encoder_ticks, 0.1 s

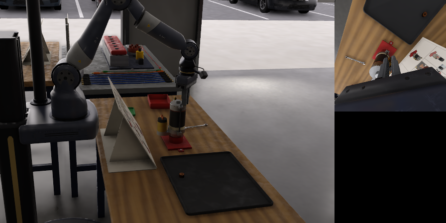R joints 10 38 82 0 61 -150, 530 -84 230, -1 1 -100, -65 -76 0, 9. Torso joints 587. Base. Camera 40 -1538 783, 26 90 -36, 97 -26 4
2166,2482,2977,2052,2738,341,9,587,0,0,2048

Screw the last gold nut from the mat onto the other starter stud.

2125,2462,2991,2049,2746,178,0,587,0,0,2048
